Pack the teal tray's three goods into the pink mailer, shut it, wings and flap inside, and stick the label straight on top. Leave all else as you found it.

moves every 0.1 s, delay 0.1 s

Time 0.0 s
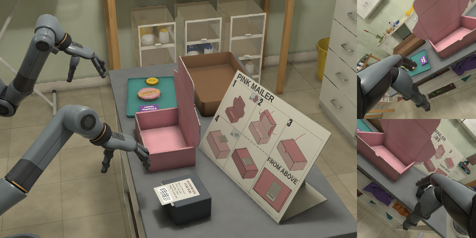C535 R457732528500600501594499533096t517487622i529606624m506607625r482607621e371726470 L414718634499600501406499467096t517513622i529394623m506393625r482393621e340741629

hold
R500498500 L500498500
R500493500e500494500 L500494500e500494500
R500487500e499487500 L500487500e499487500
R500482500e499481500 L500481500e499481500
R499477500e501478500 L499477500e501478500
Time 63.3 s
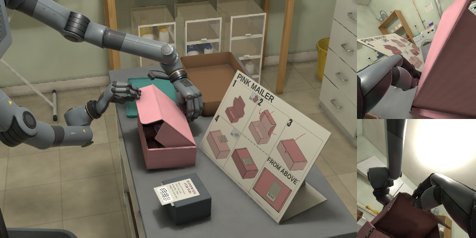C535 R462721605598516507516401503002t516538624i524556625m506556624r487554622e386697526 L505746609508593465438532572000t515453622i524447625m506447625r487448621e406680655

R506513499499500504500t500501499i500502500m500503500r500505500
R507514500498501507500t500501499i500501500m500502500r500504500
R508514500498501509500t500498499i500504500m500504500r499506500
R509512500498500511500t500493498i501508499m500508499r499508500 Lt506475487
R510511500497500511500t501493498i501506498m500508499r499506499
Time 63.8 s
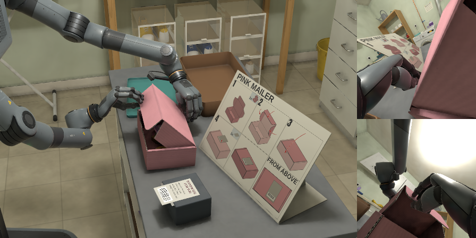C535 R464727605596526507526404505015t516532624i525564626m506564625r486563622e385697526 L505746609508593465438532572000t515452621i524447625m506447625r487448621e406681655

R510509501497501511500m500504499r500502499 Lt506477487i499517492
R509507501498501510500t500498501i500501499m500498500 Lt505479489i499516493m500510495
R506505500t500501501
R504503500499500503500i500499500 Lt506477488i499517492m500511495
Ri500498500 Lt505478489i499516493m500510495
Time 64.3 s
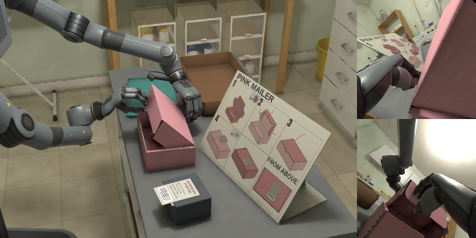C535 R466730605593537506537407508022t517528623i525568624m506565624r486565621e385698525 L505747609508593465438532572000t515452621i524447625m506447625r487448621e406681655

hold
R501501499500500502500i500498501 Lt505479490i499515493
R493494497500499506500e499501482 Lt505480490
R484486495500497511500i500499501 Lt505481491i499514494
R477479493500495514500 Lt505480490
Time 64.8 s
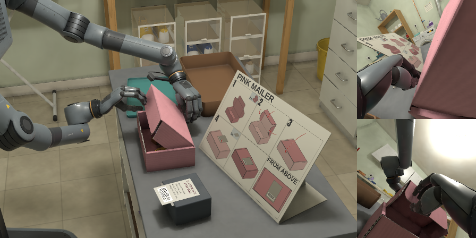C535 R463727605589545509544411509021t517528623i525566625m506565624r486565621e384698517 L505747609507593465438532572000t515453622i524447625m506447625r487448621e406681655

R474475492500494515500t500496500i500503500m500504500r500503500
R477470494500495518500t500491500i501509500m500509500r499509500 Lt505481491
R483467496499496520500t500486500i501514500m500514500r499511500 Lm500509496
R492465498497498522500t500483500i502516500m500516500r499513501e493501496
R500465499496500524500t500482500i502517500m500517500r499515501e504500510
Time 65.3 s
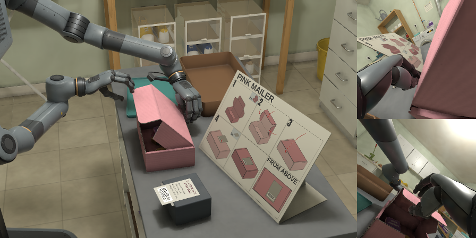C535 R452711601567573514572432515048t517515624i526579625m506579624r485577621e377699505 L505747609507593465438532572000t515453622i524447625m506447625r487448621e406681655

R506466502495501525500t500486500i501513500m500513500r499515500e512499522 Lt504487494i499511495m500507496
R510471503494500525500e521496529 Lt502493497i499507498m500505498
R516478504494500525500e535486527 Lt501498499i500503499m500503499
R523484505494500526500r500502500e547475523 Lt501502500i500501500m500501500
R530490506495500525500r500501500e550466520
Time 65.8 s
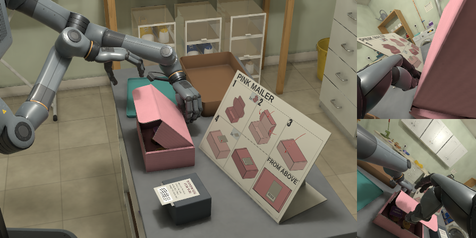C535 R458698603525597505595475520075t517501624i528592625m506592624r483592621e392693518 L505747609508593465438532572000t515455622i524447625m506447626r487448621e406681655

R533494506495500524500e546462518 Lt501500499
R529496505496500520500e537464515
R521497504497501514500e527471510
R511498502499501507500e514484505
hold
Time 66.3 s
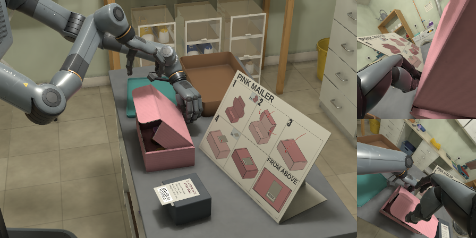C535 R470696606493600498598507521075t517501624i528592625m506592624r483593621e409677525 L505747609507593465438532572000t515457622i524447625m506448625r487448621e406681655

hold
hold
R500501500500500500500
R500503501500500501500 Lm500501499
R502511501499500505500e504494501
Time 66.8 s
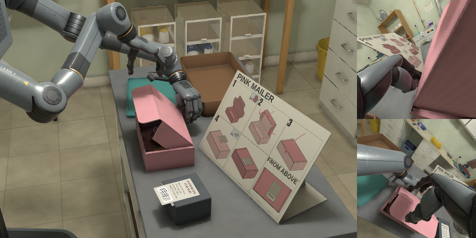C535 R470697606493600498598507521075t517501624i528592625m506592624r483593621e409677525 L505747609507593465438532572000t516457622i524447625m506448625r487448621e406681655

R504520501498500510500e509488501
R506526501498501513500e512483503
R506527502498501513500e510486507
R505526501498501510500e504493509
R503525501499500506500
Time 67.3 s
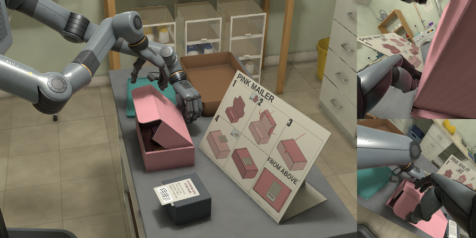C535 R472710607472596494594529519075t517501624i528592625m506592624r483593621e414671528 L505747609507593465438532572000t516457622i524447625m506448625r487448621e406681655

R500521500500500501500
R497518499501500497500
R495512499501500493500
R493508499502500491500
R494507498502500490500
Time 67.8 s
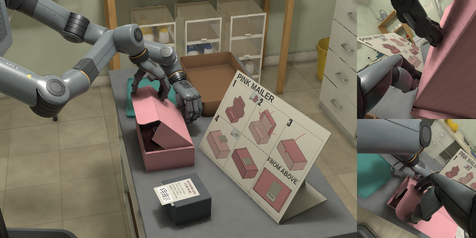C535 R471718607479598496596522519076t517501624i528592625m506593624r483593621e411675526 L505747609507593465438532572000t516457622i524447625m506448625r487448621e406681655

R494508499502500490500
R495509499502500491500
R497510500502500491500
R498510500502500490500
R498510500502500490500t500501500
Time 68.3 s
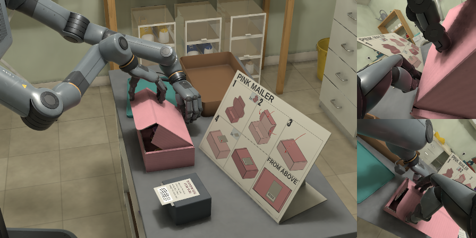C535 R469723606497600499598503520076t516500624i528592625m506592624r483593621e406681520 L505747609508593465438532572000t516457622i524447625m506448625r487448621e406681655

R499511500502500490500
R500512499502500490500t501501500
R504515500502500491500
R507518501501500492500t501502500
R512517502500500496500
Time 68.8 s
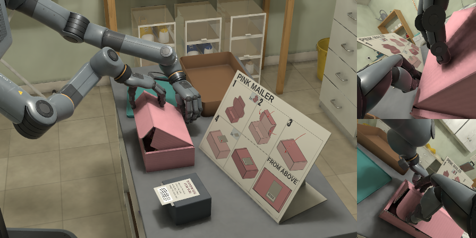C535 R471730607514599503597486520077t517499623i528592625m506592624r483593621e402685518 L505747609508593465438532572000t516457622i524447625m506448625r487448621e406681655

R514516502500500500500e504496507
R510510501500500501500
Rt501505501
Ri500499500
Rt500506501
hold
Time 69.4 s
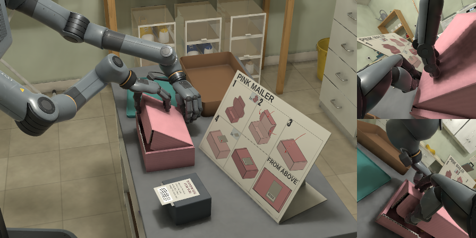C535 R474733607514599503597486520078t517499623i528593625m506593624r483593621e404684520 L505747609508593465438532572000t515457622i524447625m506448625r487448621e406681655

R500506499501500498500t500506501m500500501
R498510499501500495500t500506501
R495512499501500493500
R493512498501500494500t500503501i500502500m500503500r500503500
R491511498500500499500t501501501i500503500m500504500r500504500
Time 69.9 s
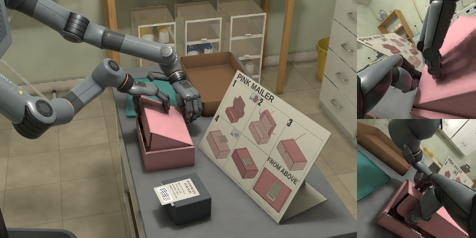C535 R473736607522597505595478520077t517500624i528594625m506594625r483593621e401686518 L505747609508593465438532572000t515457622i524447625m506448625r487448621e406681655

R491508498499500504500t501500501i500502500
R493505498499500507500
R494503498498500509500t500498500i500498501
R495502498498500510500t499497499i500497501m500496500
R496502499498501510500i500496501m500495500 L501498500
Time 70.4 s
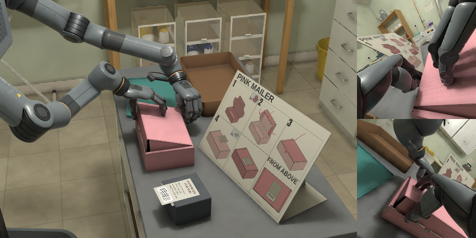C535 R469738606514599503597486520085t517499625i528599624m506601624r483596621e400686518 L505747609507593465438532572000t516457622i524447625m506448625r487448621e406681655

R497503499498501510500m500494500 L503490501
R497503499498500510500i500497501m500494501 L506480502m500502500
R497504498498500510500m500494501 L507473504
R497505499498500509500m500494501 L505471507
R497508499498500507500i500500499 L498470514m500501499e494493523
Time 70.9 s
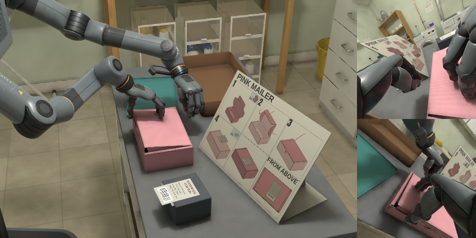C535 R467739606498600500598502520083t517497624i528595625m506598624r483596621e402685520 L507738610508593465438532572000t516457622i524447625m506448625r487448621e406679659

R497510499 L492469521
R498508499i500502500 L488469528
L487472529
L492483518
L498495505
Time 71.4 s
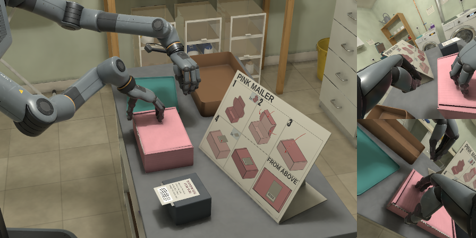C535 R467741606495600499598505520083t517497624i528597625m506596624r483596621e402685521 L502722623508594466438532572000t516457622i524447625m506448625r487448621e399676673

Ri500499499
L501501500
hold
Ri500501500
Rm500497502
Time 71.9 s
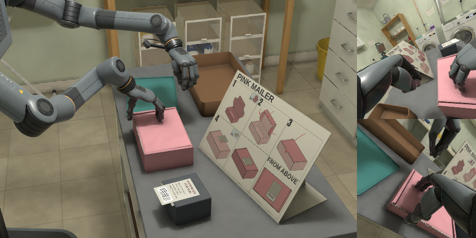C535 R467741606496600499598505520083t517497624i528596624m506596624r483596621e402685521 L501722623508593465438532572000t516457622i524447625m506448625r487448621e399676673

L502501501
hold
hold
hold
R498494499e504496498 L495489512i500502499
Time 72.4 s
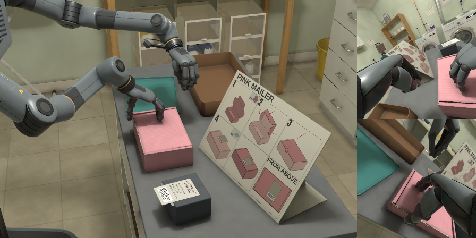C535 R467741606496600499598504520083t517497624i528597625m506596625r483596621e402685521 L502722623508593465438532572000t516457622i524447625m506448625r487448621e399676673

R498482498m500498501e506494495 L489478524t500498500
R499471494m500500499e506494490 L489477524
R496467488500500500500m500502499e503495484 L491484516
R494466477m500503499e500496475 L495491508
R494466468501500499500e497496468
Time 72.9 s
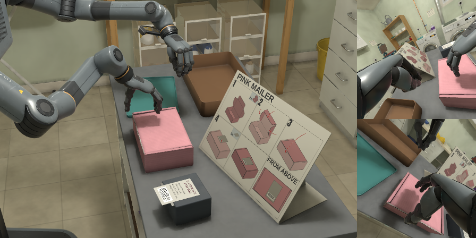C535 R465726600495600499598505520083t517497624i528597625m506596625r483596621e404683513 L497713633508593465438532572000t515457623i524447625m506448625r487448621e393672681

R493466465501500498500
R493465465500500498500
R492466466500500498500
R492468468
R494475474499500499500
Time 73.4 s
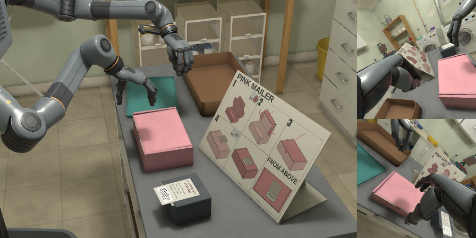C535 R461708581499600500598501520083t517497624i528597625m506597625r483596621e400680495 L497713633507593465438532572000t515457623i524447625m506448625r487448621e393672681

R496482482 Lt501498499
R498490490500500500500
hold
Li500501499
Li500501500
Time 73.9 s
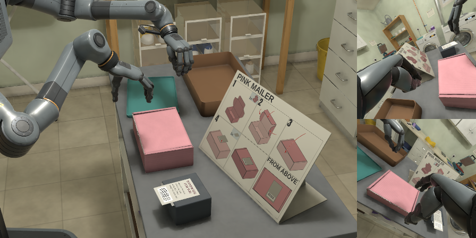C535 R460703576500600500598500520083t517497624i528597625m506597625r483596621e399679491 L497713633507593465438532572000t516457622i524447625m506448625r487448621e393672681

hold
hold
hold
L499499499
hold
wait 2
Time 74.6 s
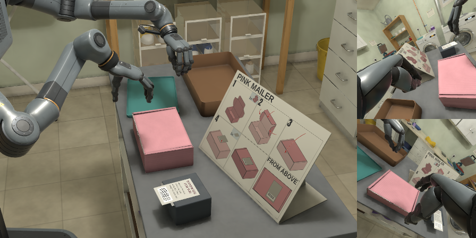C535 R460703576500600500598500520083t517497624i528597625m506597625r483596621e399679492 L497712632507593465438532572000t516457622i524447625m506448625r487448621e393672681

R502501495498493499500t500505500i499494500m500494500r500495500
R504502489495485499500t500511500i499488500m500489500r501490500
R505502483493479498500t500511500i499487500m500488500r501489500e500483478
R506503480491474498500t500510500i499488500m500488500r501489500
R507503478490471498500t500510500i499488500m500488500r501489500
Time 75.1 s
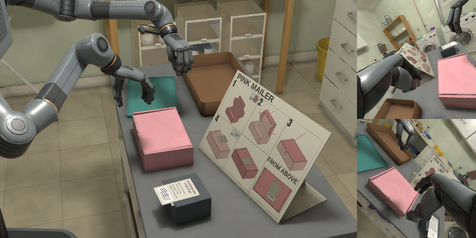C535 R463704570504599490587501549058t517509624i527582625m506583625r484584621e399673483 L497713632507593465438532572000t516457622i524447625m506448625r487448621e393673681

R507503479491470498500t500510500i499494500m500489500r501489500
R507503479491471497500t500509500i500495500m500495500r500495500
R506503478491471497500t500500499m500499500r500496500
R506503478490471498500t501510498i499491499m500496499 L500500500
R507503478490471498500t500502500i500498500m500498500
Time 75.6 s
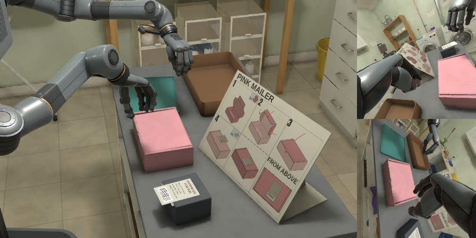C535 R467706558519596478548510587037t517519623i526572624m506573624r485574621e397661472 L497712632507593465438532572000t516457622i524447625m506448625r487448621e393672681

R507503477490470498500t500507499i500497499m500497499
R506503477491470498500t500498501i500503501m500501501
R506503477491470498500m500501500
R506503477490470498500 Li500502499m500502499
R507502477490471497500t500499500
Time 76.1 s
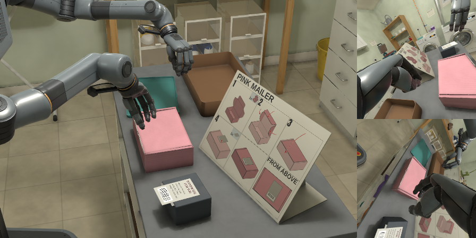C535 R471707545537590477495526596035t517521624i526573625m506572624r485573621e397651468 L497712632507593465438532572000t516457622i524447625m506448625r487448621e393672681

R507502478490471497500
R506503477490470498500
R506504477490470498500
R506506477490471498500
R506507478490472497500
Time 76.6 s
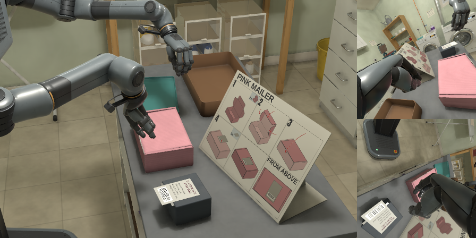C535 R475709533553584487448544573035t517521624i526573625m506573624r485573621e399646468 L497713632507593465438532572000t516457622i524447625m506448625r487448621e393672681

R506508479491474497500
R506509481492477498500
R506510482492477498500
R505511481492477498500
R505511482492478498500e502497501
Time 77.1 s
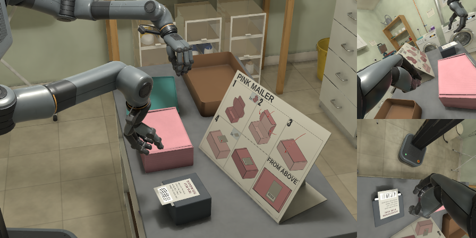C535 R479715523560580501425556536035t517521624i526573625m506573624r485573621e399646468 L497713632507593465438532572000t516457622i524447625m506448625r487448621e393672681

R506512482492478498500e503497502
R506512481492477498500
R505512482492477498500
R506512482492477498500
R506512482493478498500
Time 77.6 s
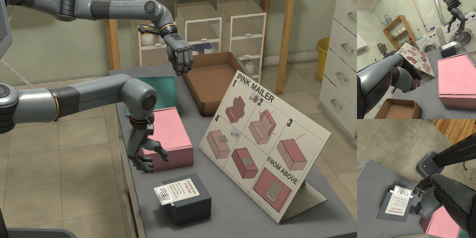C535 R482721515560579514421561497035t517521624i526573625m506573624r485573621e400645468 L497713632507593465438532572000t516457622i524447625m506448625r487448621e393672681

R504509485494482499500
R503507488495487499500
R502504494497492499500
hold
hold
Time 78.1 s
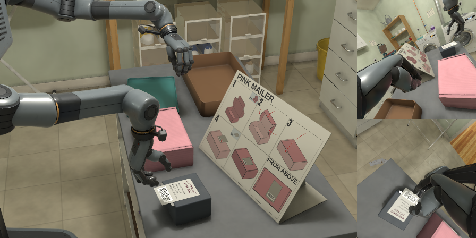C535 R484725509557579522427561471035t517521624i526573625m506573624r485573621e400646469 L497713632507593465438532572000t516457622i524447625m506448625r487448621e393672681

R497511499
R494524498500500500500 Li500501499
R492530498500499500500
R493530498 Li500501500
R497527500500499500500
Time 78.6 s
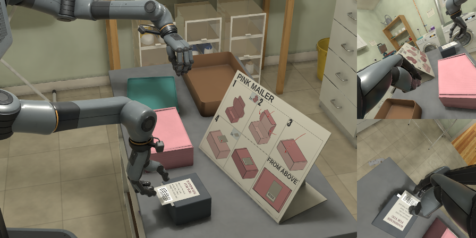C535 R482737508557579523427561471035t517521624i526573625m506573624r485573621e399651469 L497713632507593465438532572000t516457622i524446625m506448625r487448621e393672681

R503521502
R509512504
R511506505
R508502504
hold
